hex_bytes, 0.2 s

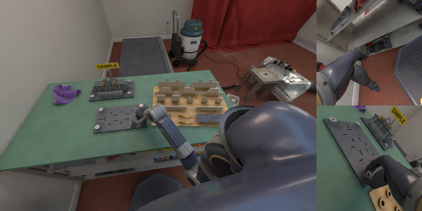R -97 613 349, -5 100 -2, -62 -1 79, 16, tips 15 29 124, 25 60 126, 6 61 125, -10 43 56, -22 42 51. L -268 982 -148, 0 100 0, 47 0 -88, 96, tips 15 12 123, 21 -106 124, 4 -106 125, -13 -107 122, -28 -104 102. Base. Head -28 52. Camera 1505, 0 79 61, 100 0 0

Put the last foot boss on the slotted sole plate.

802805839800800800FB9800800800800800800800800800800800800800800800800800800800800800000800800800800800800800800800800800800800800800800800800800800
